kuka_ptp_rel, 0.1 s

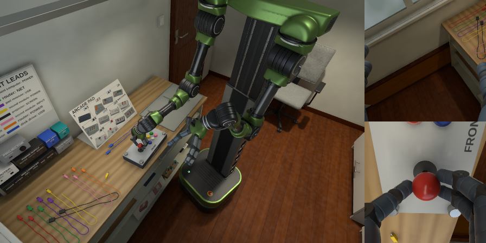R joints -6 11 73 -38 -70 -104, 556 -230 94, -1 1 -100, -49 87 1, 26, tips 0 -22 145, 12 21 146, -12 21 147. L joints 0 8 133 34 -98 69, 596 165 492, 85 5 -53, -16 -93 -34, 126, tips 0 75 145, 12 -75 147, -12 -74 146. Torso joints 795. Base. Camera 955 525 1184, -49 -49 -72, -75 65 7

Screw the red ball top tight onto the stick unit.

R: PTP_REL {A1 0.24, A2 2.71, A3 -4.00, A4 1.59, A5 -6.34, A6 9.60}
R: GRIP(11.5)
